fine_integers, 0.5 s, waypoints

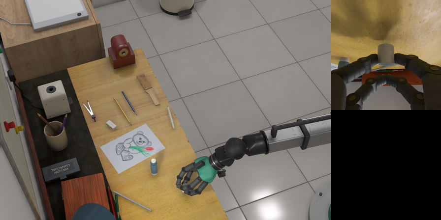R 585 -700 50, 45 -59 -67, 79 61 0, 18, tips 18 -16 146, 18 17 146, -18 5 145, -18 -5 145. Camera 1468 -323 1644, -57 -28 -77, -41 91 -3
58522,-69957,5015,10427,21050,-4619,1786,1842,-1641,14612,1842,1746,14610,-1842,485,14526,-1842,-485,14526

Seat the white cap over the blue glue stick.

58544,-70005,12641,10409,21012,-4638,288,1842,570,13583,1842,-1398,12986,-1842,-2266,12719,-1842,2266,12718
